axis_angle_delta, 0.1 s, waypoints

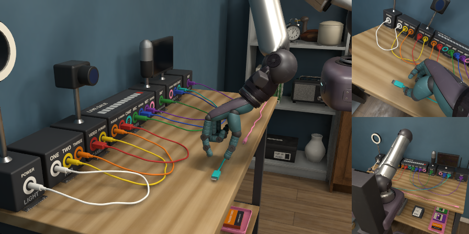R 363 242 851, -1 29 -96, 100 3 0, 13, tips 15 27 124, 15 67 125, 7 43 74, -10 40 66, -22 39 59. Base. Camera 184 998 1196, 33 -89 -32, -94 -35 0

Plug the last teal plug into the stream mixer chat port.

position: 0.0 0.0 -0.1; rotation: 0.44 0.08 0.89 0.2; gripper: 1.4; thumb: 0.0 0.0 -0.1; index: 0.0 0.1 0.0; middle: 0.0 0.0 0.0; ring: 0.0 0.1 -0.1; little: 0.0 0.0 -0.1
base: 0.0 0.0 0.0
